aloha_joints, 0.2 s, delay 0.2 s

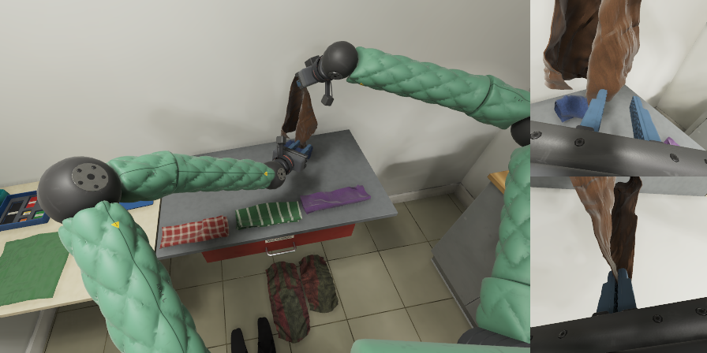R joints 117 44 -93 101 -105 67 -130, 889 -158 1176, 75 17 -64, -22 97 0, 2. L joints 128 19 -134 113 -22 -31 -32, 810 -137 974, 63 -75 -21, -77 -64 0, 34. Torso joints 461. Base. Camera 145 148 1645, 64 -13 -75, -28 -96 -7
[2.234, 0.329, -2.347, 1.968, -0.386, -0.544, -0.554, 0.31, 2.048, 0.764, -1.620, 1.759, -1.825, 1.167, -2.270, 0.02, 0.461, 0.000, 0.000, 0.000]

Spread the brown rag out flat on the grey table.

[2.234, 0.329, -2.347, 1.967, -0.387, -0.543, -0.554, 0.31, 2.048, 0.766, -1.620, 1.760, -1.824, 1.166, -2.272, 0.00, 0.461, 0.000, 0.000, 0.000]
